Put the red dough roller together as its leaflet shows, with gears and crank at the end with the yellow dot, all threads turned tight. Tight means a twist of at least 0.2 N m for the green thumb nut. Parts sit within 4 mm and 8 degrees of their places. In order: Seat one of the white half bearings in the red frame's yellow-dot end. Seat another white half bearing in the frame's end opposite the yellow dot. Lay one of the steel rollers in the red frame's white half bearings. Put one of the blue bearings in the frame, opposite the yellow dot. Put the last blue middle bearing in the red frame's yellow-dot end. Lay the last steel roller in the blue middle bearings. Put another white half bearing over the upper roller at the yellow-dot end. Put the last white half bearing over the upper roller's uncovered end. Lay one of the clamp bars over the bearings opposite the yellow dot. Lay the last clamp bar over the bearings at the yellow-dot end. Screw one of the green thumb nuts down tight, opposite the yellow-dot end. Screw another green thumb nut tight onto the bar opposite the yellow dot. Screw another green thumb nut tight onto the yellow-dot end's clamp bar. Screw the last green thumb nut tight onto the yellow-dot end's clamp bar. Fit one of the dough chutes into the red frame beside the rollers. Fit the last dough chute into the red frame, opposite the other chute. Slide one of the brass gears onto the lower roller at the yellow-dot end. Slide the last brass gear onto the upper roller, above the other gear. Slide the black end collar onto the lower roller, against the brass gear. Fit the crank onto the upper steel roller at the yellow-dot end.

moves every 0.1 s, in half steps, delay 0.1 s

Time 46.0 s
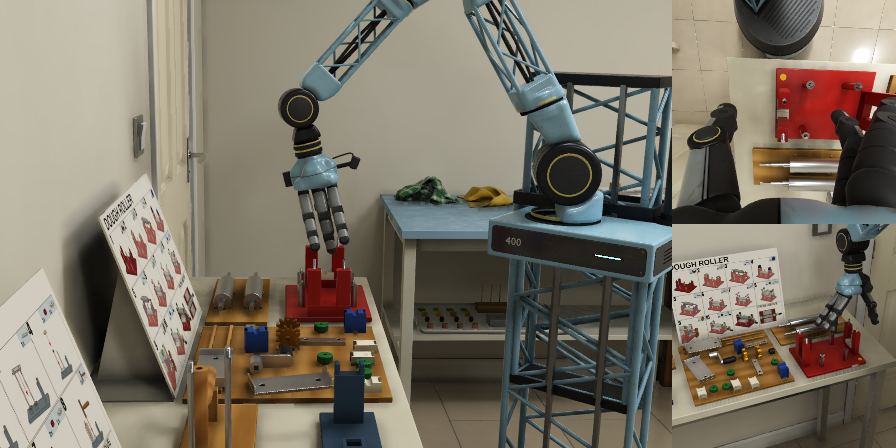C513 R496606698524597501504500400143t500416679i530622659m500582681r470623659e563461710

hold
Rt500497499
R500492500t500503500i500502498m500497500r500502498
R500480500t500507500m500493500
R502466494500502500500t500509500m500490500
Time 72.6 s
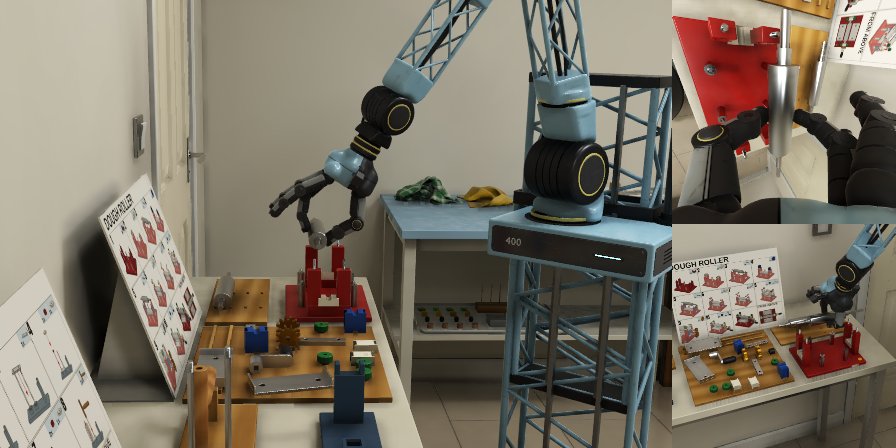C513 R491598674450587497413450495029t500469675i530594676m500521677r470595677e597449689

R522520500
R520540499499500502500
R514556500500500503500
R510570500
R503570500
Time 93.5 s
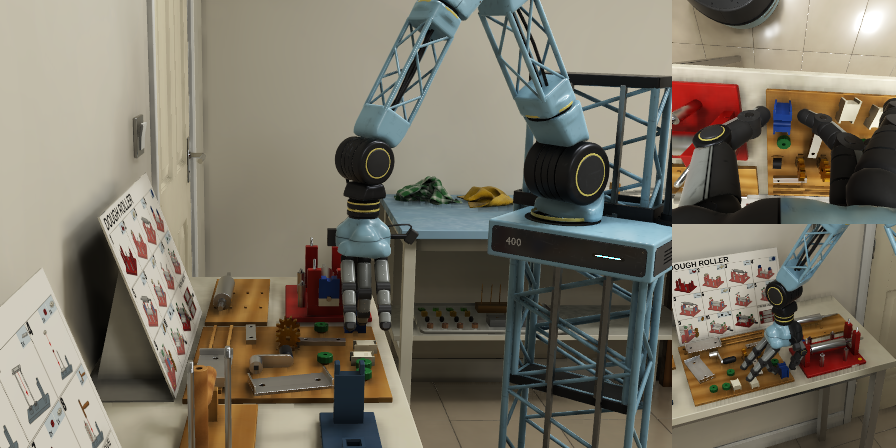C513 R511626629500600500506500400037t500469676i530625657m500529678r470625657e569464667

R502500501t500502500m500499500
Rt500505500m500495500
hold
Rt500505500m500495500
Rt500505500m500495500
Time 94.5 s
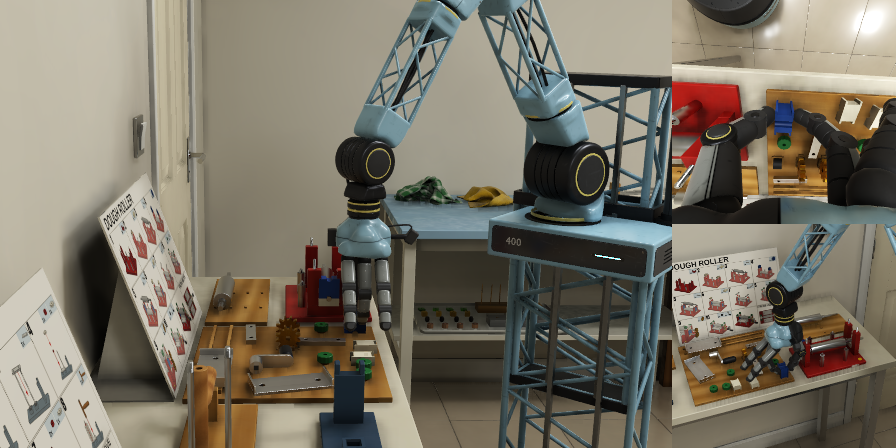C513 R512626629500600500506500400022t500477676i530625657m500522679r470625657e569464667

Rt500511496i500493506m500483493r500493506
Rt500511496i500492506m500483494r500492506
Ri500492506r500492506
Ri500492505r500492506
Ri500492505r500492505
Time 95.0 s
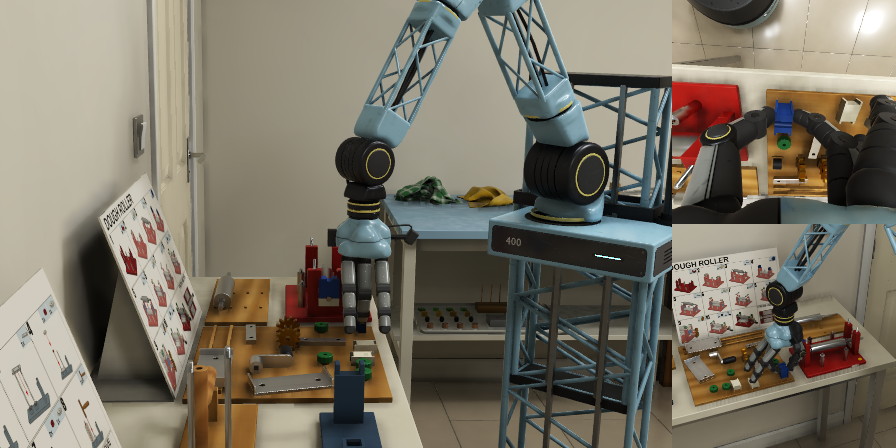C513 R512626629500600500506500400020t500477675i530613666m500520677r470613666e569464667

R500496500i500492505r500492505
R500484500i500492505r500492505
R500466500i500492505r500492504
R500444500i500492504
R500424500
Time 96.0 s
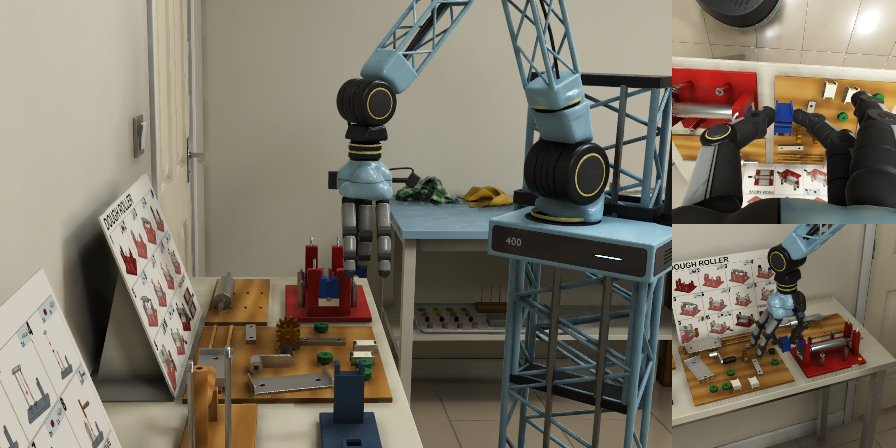C513 R511598631499600499506499400020t500477675i530596676m500520677r470595676e584454678

R480466581
R477484599
R476498608500498500500
R477502610
R475504612
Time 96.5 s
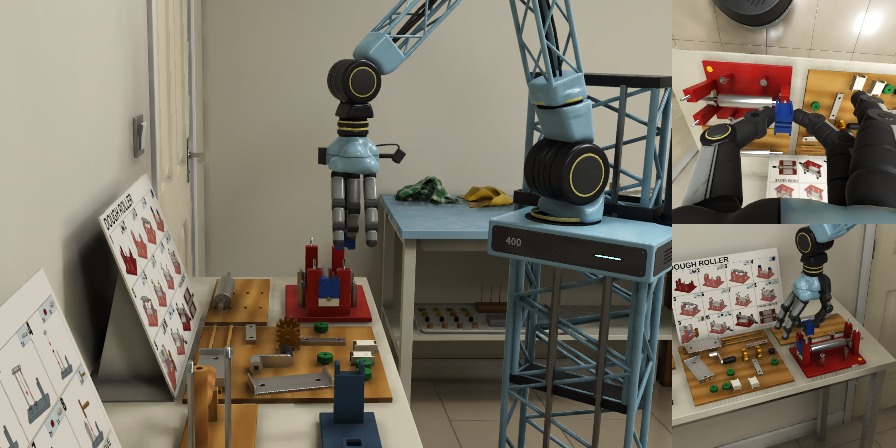C513 R506592655500600499507499400020t500477675i530596676m500520677r470595676e590451688

R475504612502500501500
R477504610
R477504610
R477508606502498501500
R480516591
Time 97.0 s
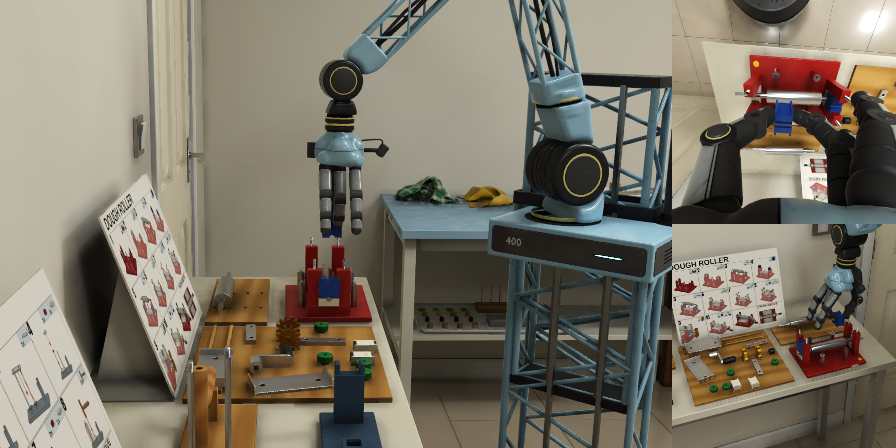C513 R500593681499600499507499400020t500477675i530596676m500520677r470595676e589450695

R486522573
R491528545
R494530523
R498524506
R500514500
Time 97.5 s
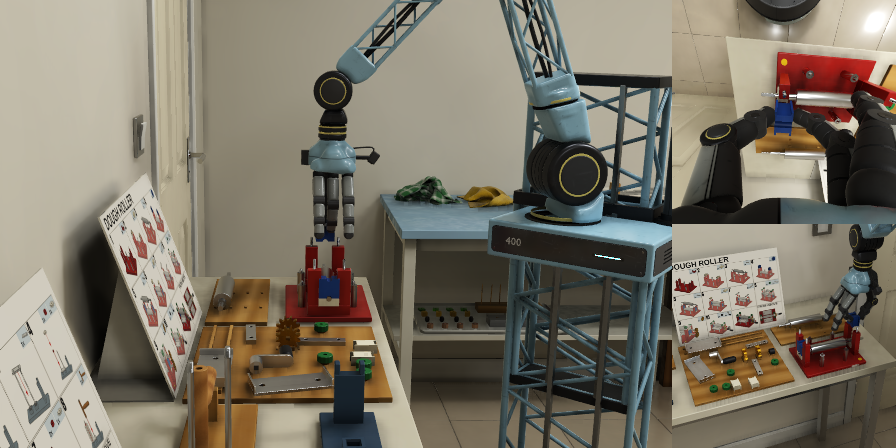C513 R496600698499600499508499400020t500477675i530596676m500520677r470595676e583452698

hold
hold
R500500500
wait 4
R503504500499502502500
R503506500498502503500
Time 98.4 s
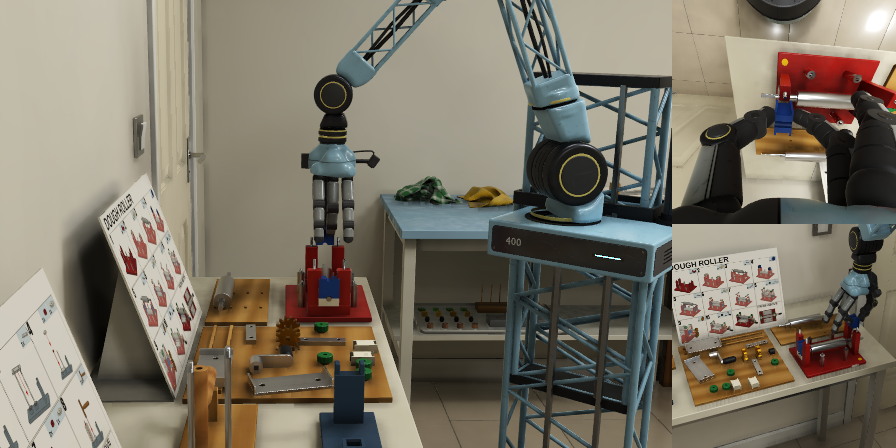C513 R496601698499600499508499400020t500477675i530596676m500520677r470595676e582453698

R502510501
R500510500
R498512499
R500512500
R500512500
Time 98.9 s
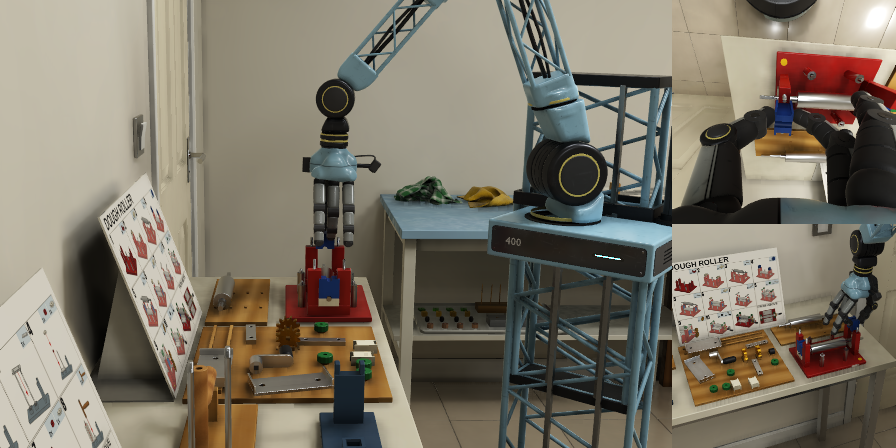C513 R497603698498600498507498400020t500477675i530596676m500520677r470595676e581453698

R500510500
R500510500
R500512500
R500512500
R500512500
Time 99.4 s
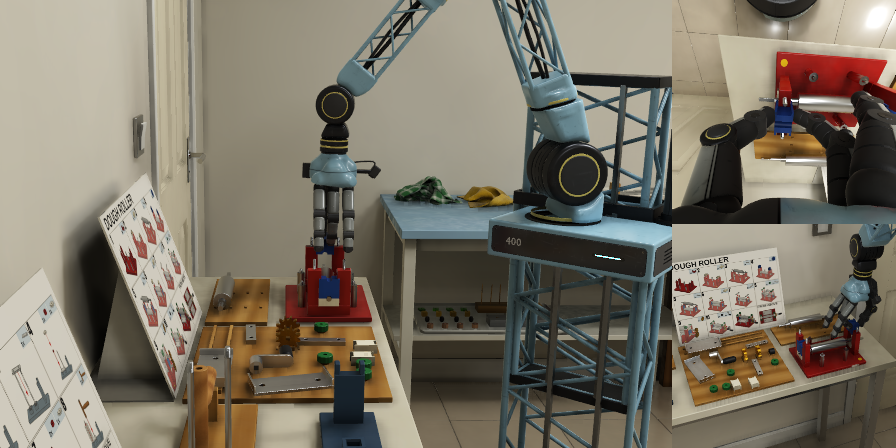C513 R497607698498600498507498400020t500477675i530596676m500520677r470595676e578454697

R500510500
R500510500
R500512500
R502512501
R502512501
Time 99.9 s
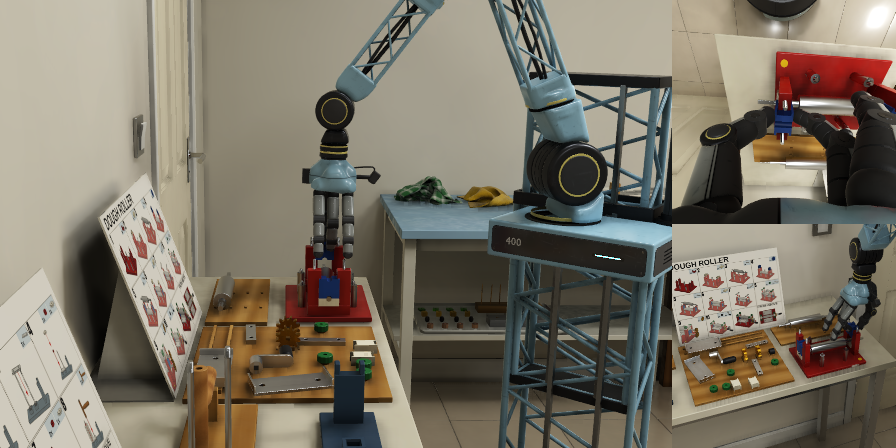C513 R497610698498600498507498400020t500477675i530596676m500520677r470595676e576455697

R500512500
R500512500
R500510500
R502510501
R500512500
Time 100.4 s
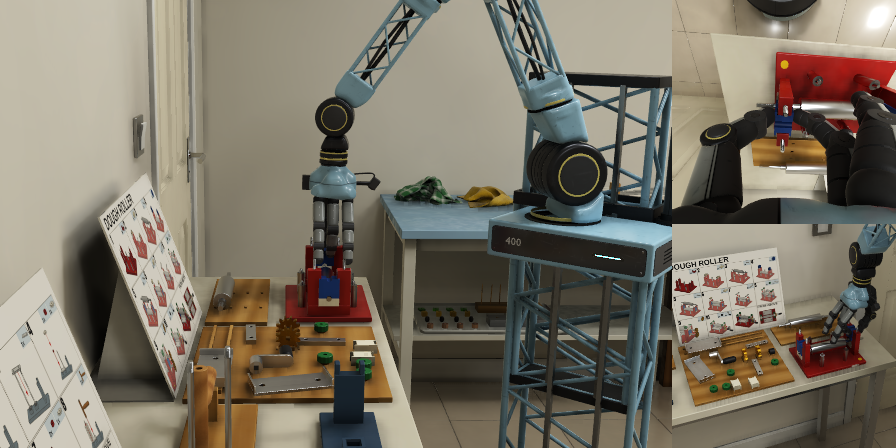C513 R497613698498600498507498400020t500477675i530596676m500520677r470595676e574456697

R499512502
R499512502
R502510501
R500508500t500505498m500491497
R500504500t500499500m500499500
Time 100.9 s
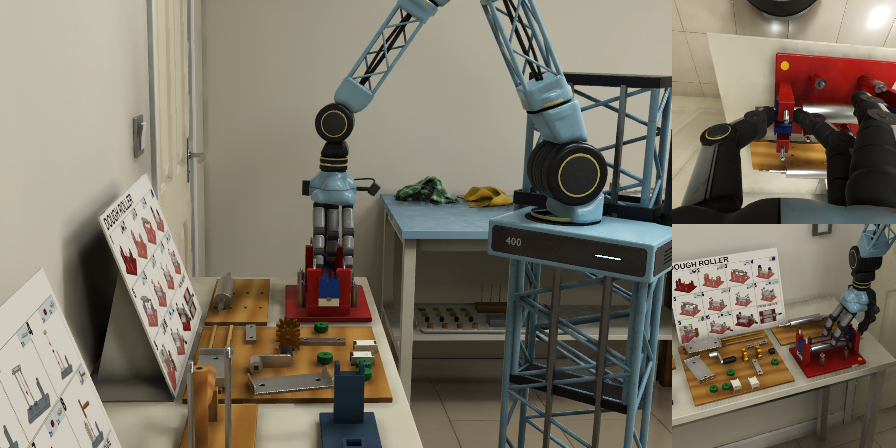C513 R497616698498600498507498400020t500477675i530596676m500520678r470595676e571457697

Rm500501500
Rt500499500
Rt500499500m500501500
Rt500499500
Rt500497500m500503500
hold
Ri500504498r500504498
Ri500516491r500516491
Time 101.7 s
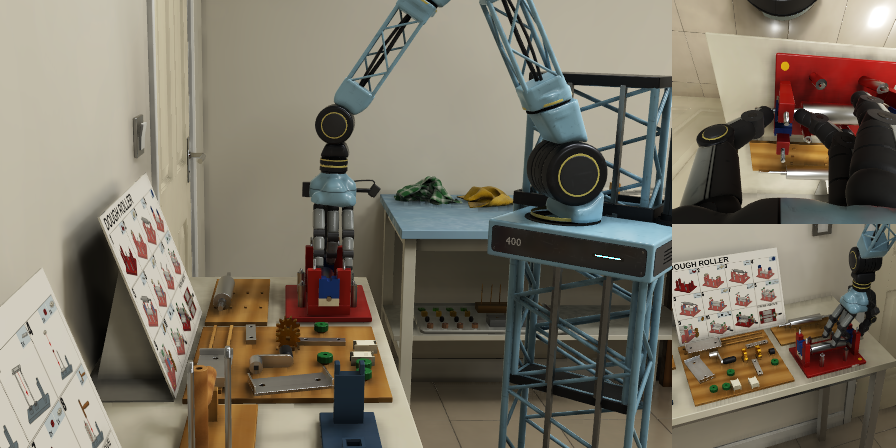C513 R497617698498600498507498400028t500473675i530596676m500525678r470595676e571457697

Rt500499500i500520488r500519489
Ri500519487r500518489
Ri500514489r500515489
Ri500509492r500510492
Ri500506495r500506495
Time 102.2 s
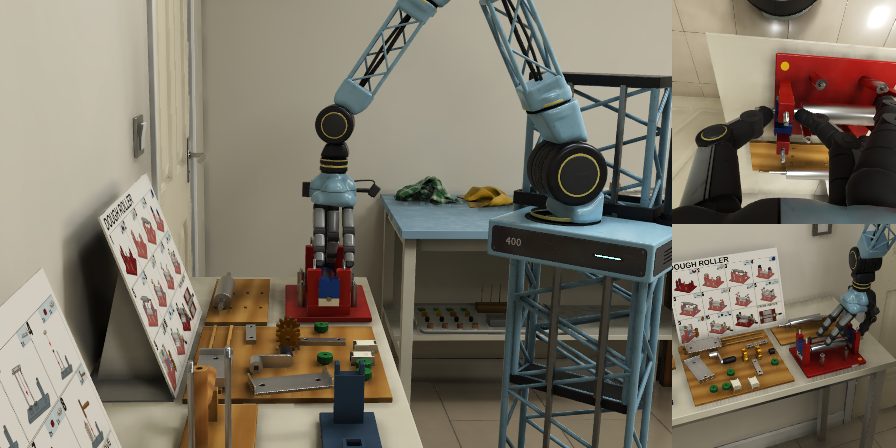C513 R497617698498600498507498400030t500472676i530620661m500525678r470620661e571457697

R500492500r500503497
R500478500
R500456500t500496500m500504500
R500436500t500493500m500508500r500504497
R500428500t500492500m500508500
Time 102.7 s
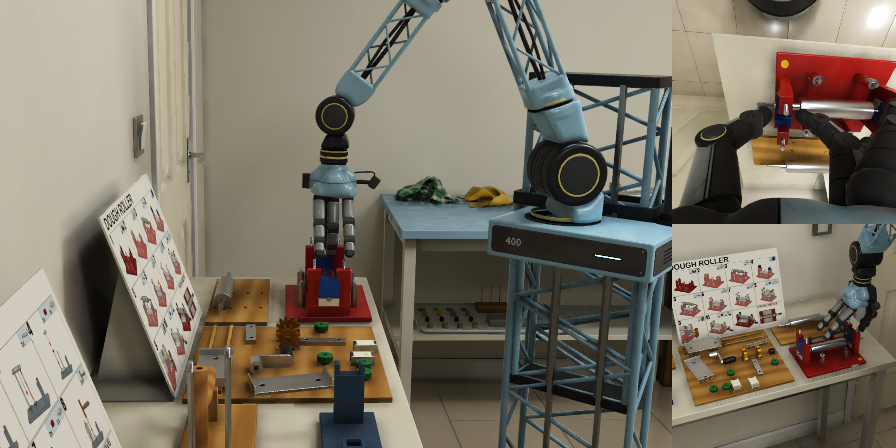C513 R497610698497600498507498400033t500471676i530624657m500527678r470621660e575455697

R497430498501498498500r500503497
R486444492501492498500r500501499
R469468485500486497500
R453492480500474497500
R442512474501460498500
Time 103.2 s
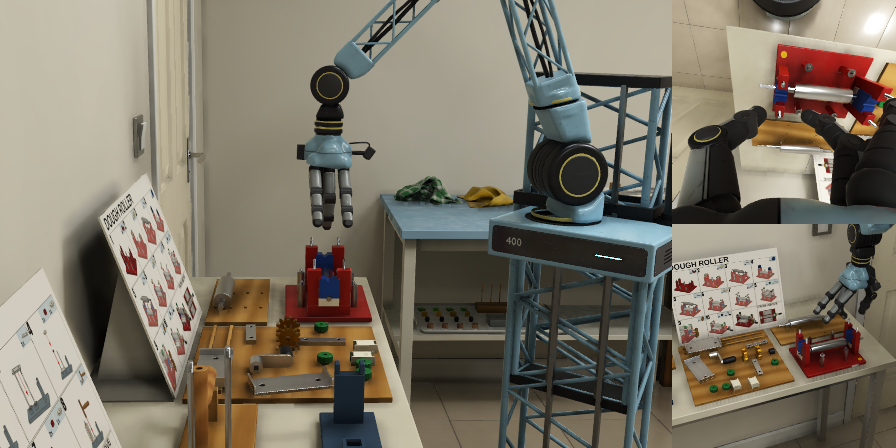C513 R492596696498600498515498401047t500464676i530624657m500534678r470625657e583452698

R437520471500448500500
R436522470500440500500
R433524470500438500500
R431524469502436501500
R431524469500436503500
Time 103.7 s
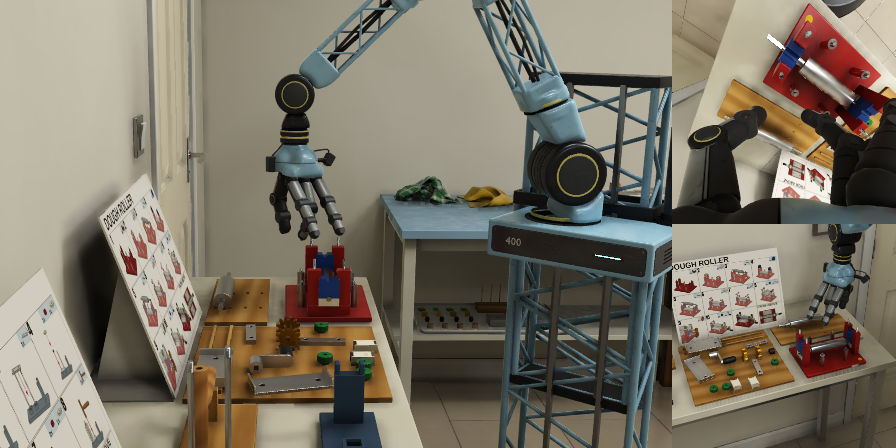C513 R477601689500600498557498418047t500464676i530624657m500534678r470625657e567459697

R433524470499438502500
R433524470499438502500e441538498
R433524470500436503500e442538499
R434526466500436503500
R433526470500438503500
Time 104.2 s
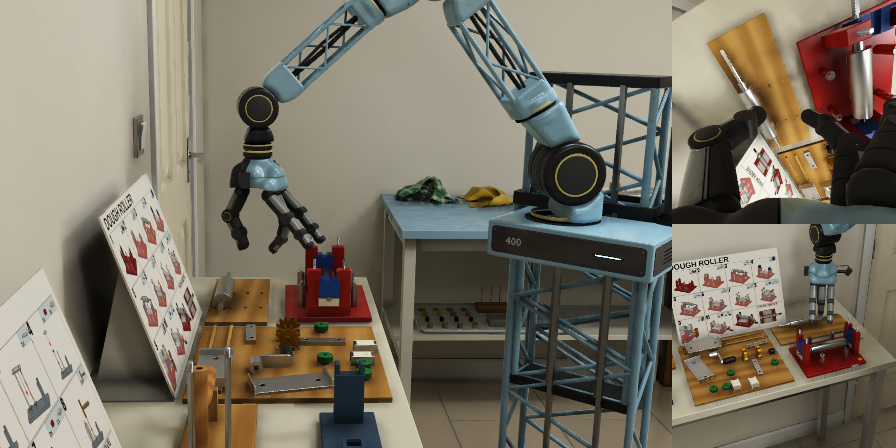C513 R458608680501600499595499469047t500464676i530624657m500534678r470625657e550469697

R436532470500448503500e440548512
R442538472500460503500e441552525
R456540479499476502500e448548532
R472538491499488502500e463536525
R489528495e479520512
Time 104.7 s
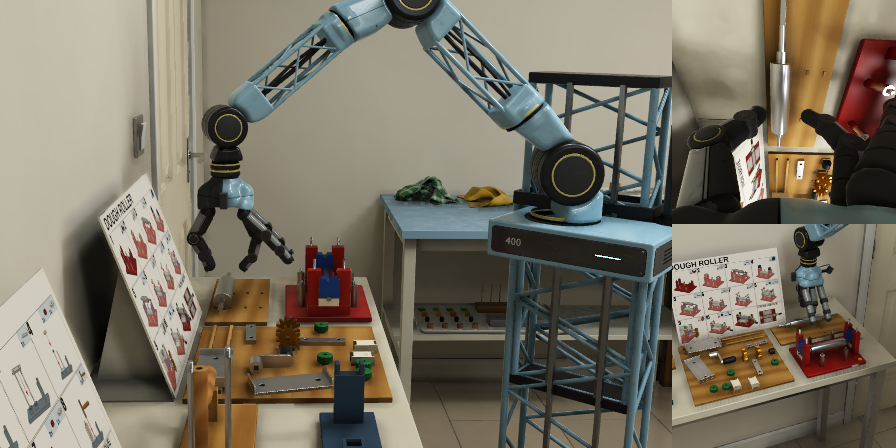C513 R443617674501600500600499506047t500464676i530624657m500534678r470625657e535482702

R500518497
R501508498
R502504501
hold
hold
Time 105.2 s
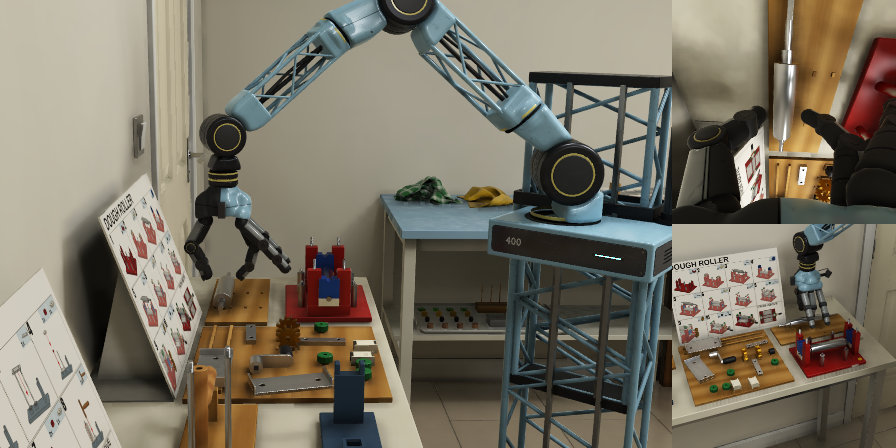C513 R442621673500600500600500506047t500464676i530624657m500534678r470625657e532485704

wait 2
R502512501
R503524502500502500500
R502534501
R501536498503502500500
R501530498
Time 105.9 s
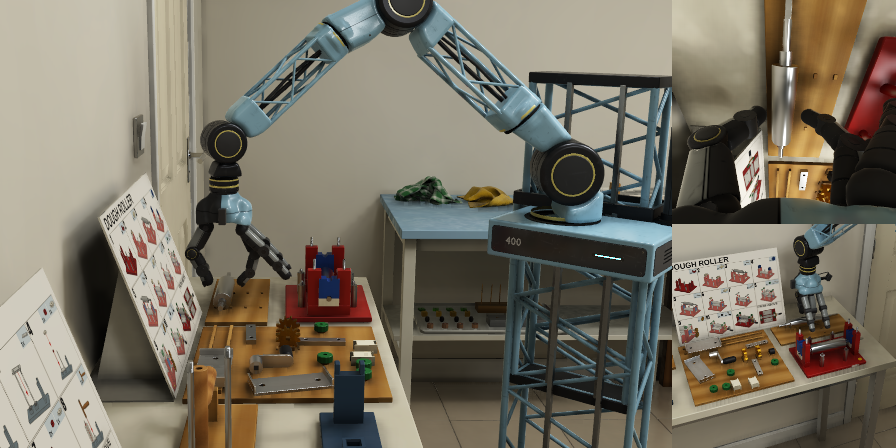C513 R443625674500600500600500505047t500464676i530624657m500534678r470625657e530486703

R501520498
hold
hold
R500500500
Rt500503500m500497500
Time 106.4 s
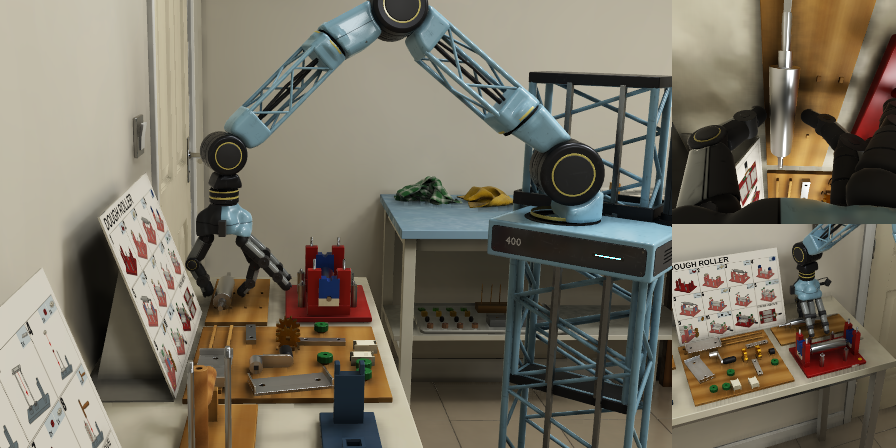C513 R443630673500600501600500505047t500464676i530624657m500534678r470625657e528488702

Rt500504500m500495500
Rt500504500m500495500
Rt500504500m500495500
Rt500504500m500495500
Rt500504500m500495500
Rt500499500m500495500
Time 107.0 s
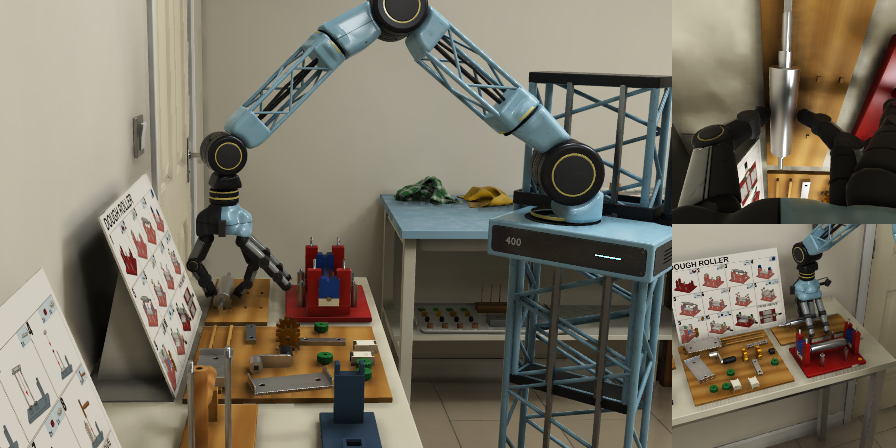C513 R443630673500600501600500505035t500469676i530624657m500527678r470625657e528488702

Rt500503499m500494498r500499501
Rt500512496i500495505m500481493r500494505
Rt500522493i500493506m500470487r500493506
Rt500524492i500493506m500467485r500492506
Rt500524492i500490508m500466485r500492506
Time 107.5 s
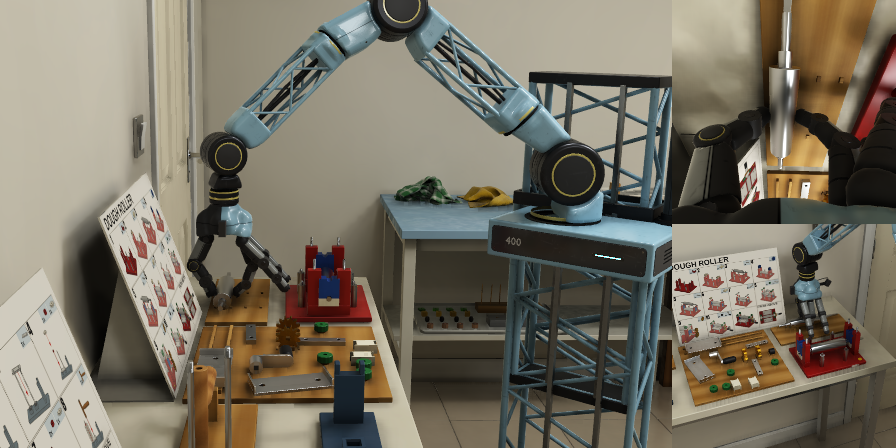C513 R443630673500600501600500505030t500471675i530622660m500524677r470620660e528489702

Ri500494505r500492506
Ri500495503r500492505
Ri500497502r500492505
Ri500496502r500492505
Ri500495503r500492505
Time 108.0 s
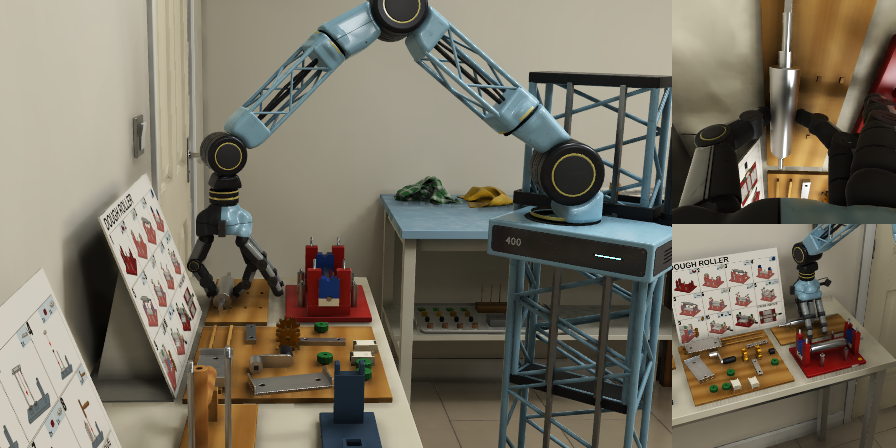C513 R443630673500600501600500505029t500472675i530609669m500524677r470608669e528489702

Rr500492505
Ri500495503r500493504
hold
hold
R502482501
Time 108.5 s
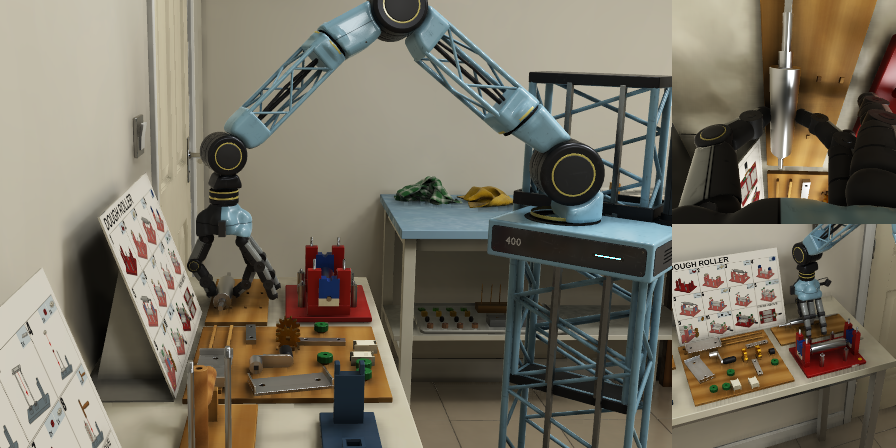C513 R443630673500600501600500505029t500472675i530603673m500524677r470598675e528489702

R503466500
R507444500
R517430500500500497500
R539424500
R560432501499500494500
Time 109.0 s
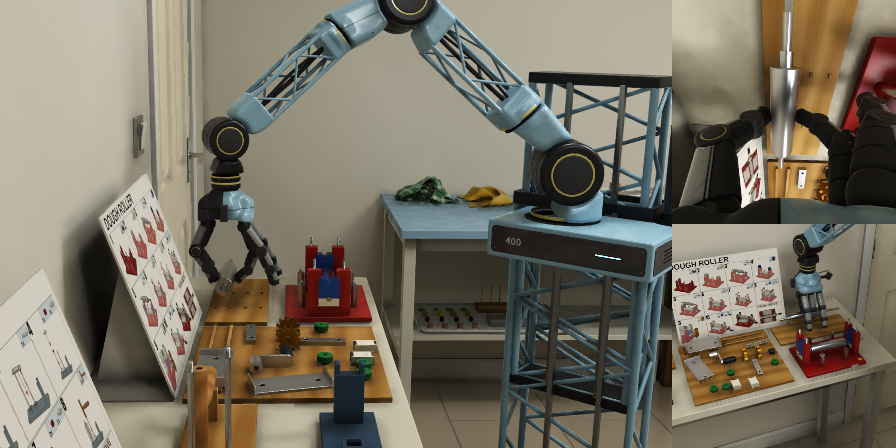C513 R445620674501600501600499505029t500472675i530601674m500524678r470597676e533483703

R582448501500500493500
R594462502501500491500
R605472500501500491500
R608476499500500490500
R607478501500500490500
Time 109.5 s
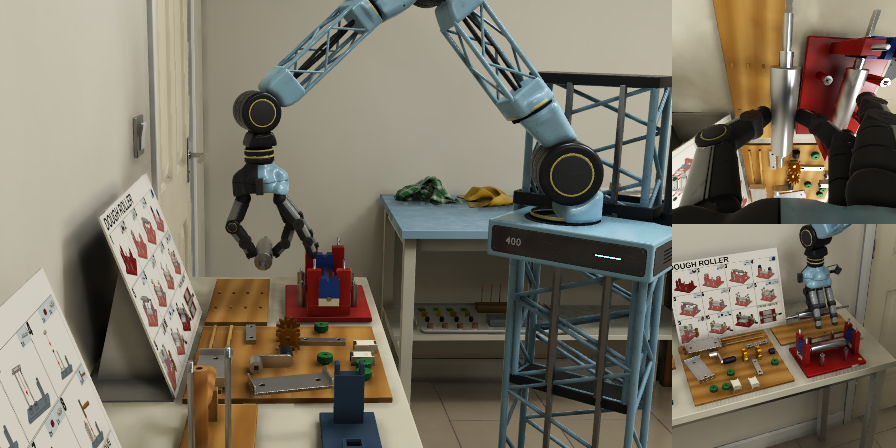C513 R463609674505600501600495505029t500472675i530601674m500524678r470597676e549469705

R601480502502500490500
R591482502501500491500
R578488501
R557500503
R534512500500500497500
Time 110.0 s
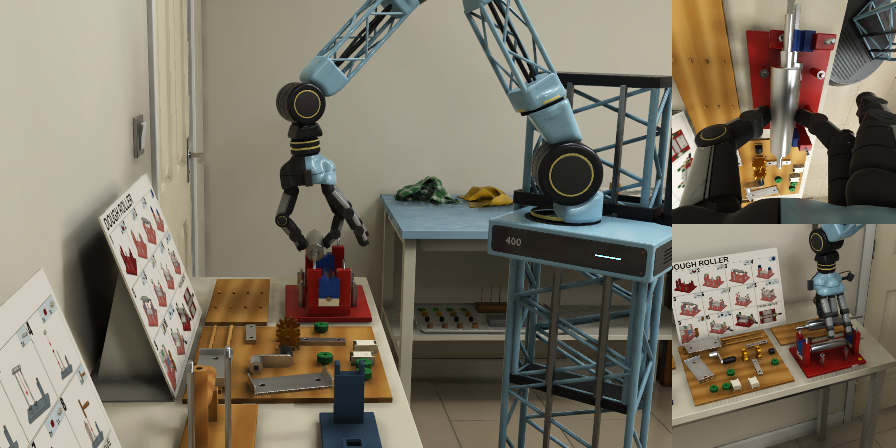C513 R491604674512599501599488505028t500472675i530601674m500523678r470597676e565460705

R516524499
R504530501
R500522500
R500510500
hold
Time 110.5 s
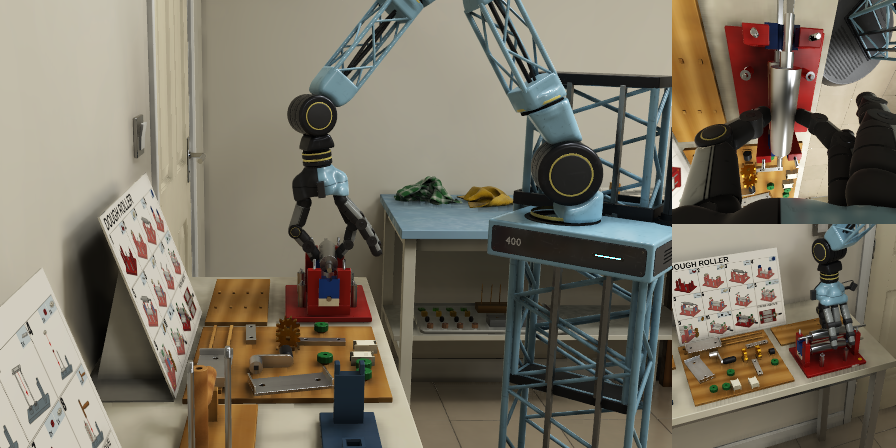C513 R495610674513599501599487505028t500472675i530601674m500523678r470597676e564460705

R500498500
hold
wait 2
R499498502498500499500
R499500502496500499500
R499502502496500499500
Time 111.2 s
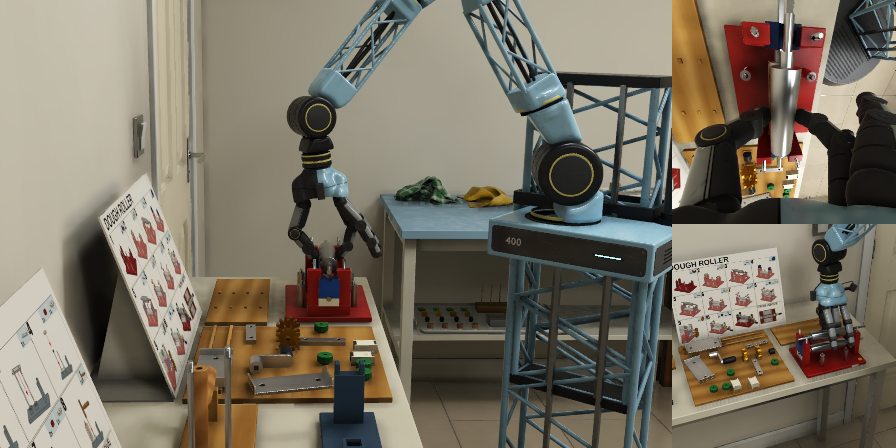C513 R495610674513599501599487505028t500472675i530601674m500523678r470597676e563461705

R499502502496500499500
R497502500496500499500
R499504502
R500506500
R501506498
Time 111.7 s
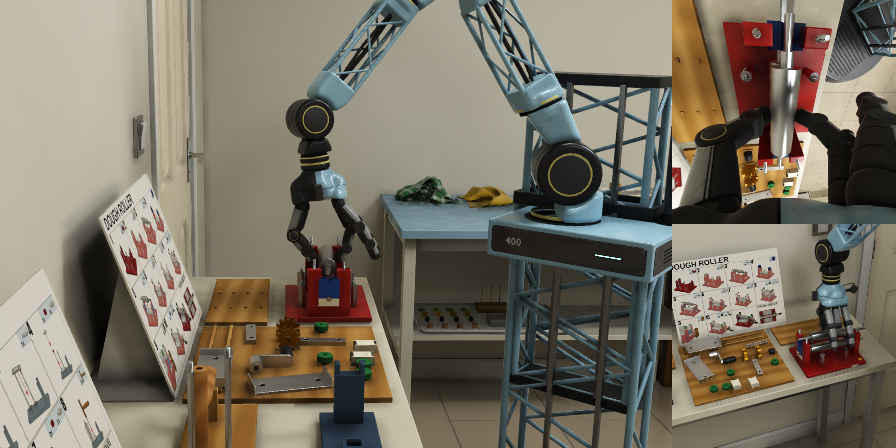C513 R495612675514599497599487505028t500472675i530601674m500523678r470597676e562461707

R501506498
R500506500
R500506500
R500504500
R500502500
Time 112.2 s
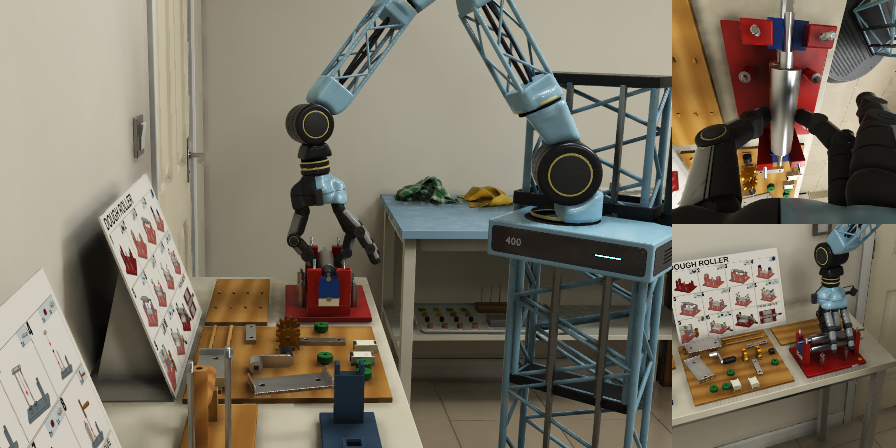C513 R495614674514599497599486505028t500472675i530601674m500524678r470597676e560462707

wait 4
R501500498
R500500497
R500500497
R500502497
R501504498
hold
hold
hold
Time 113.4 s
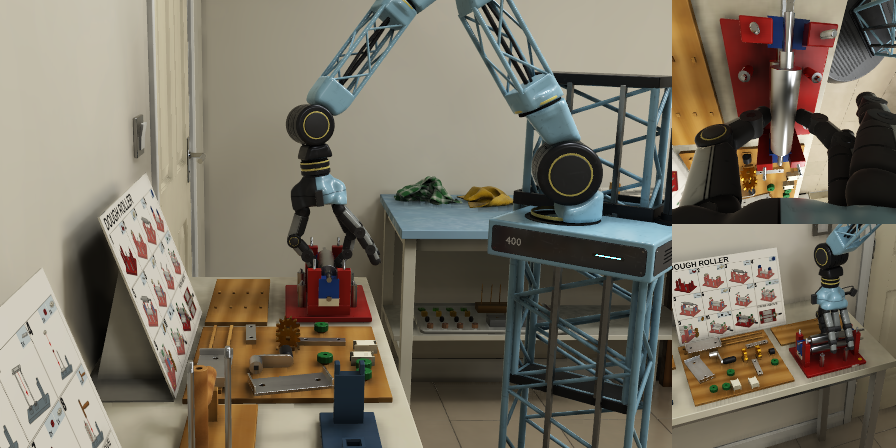C513 R495614674514599497599487505028t500472675i530601674m500524678r470597676e560462707

hold
hold
hold
R500504497
R501504496
R501506496
R501508496
hold
R501508496
hold
hold
hold
R502508494
R501506491
R501508491
R501510491
R501512491
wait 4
R502508494
R502506497
R501504498
R500502500
hold
hold
